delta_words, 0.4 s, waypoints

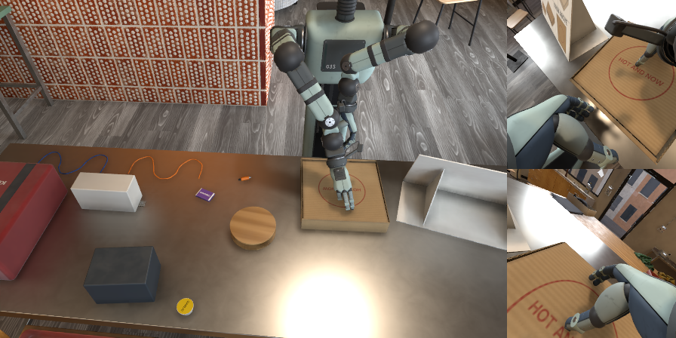R 277 948 801, 24 97 -6, -2 -6 -100, 68, tips 13 -1 105, 20 81 105, 5 80 105, -8 33 56. L 268 888 1024, -59 80 -14, -80 -56 20, 70, tips 13 2 104, 18 -81 105, 3 -81 105, -10 -81 102. Base. Camera 1016, -3 71 71, 100 4 0

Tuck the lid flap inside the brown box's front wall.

R left 28 up 39 away 17 cw 4 tipright 1 open 2t499499499i500500500m500501500r500500500 L right 31 up 22 near 19 close 1t500500500i500501500m500500500r500500500 B500500500
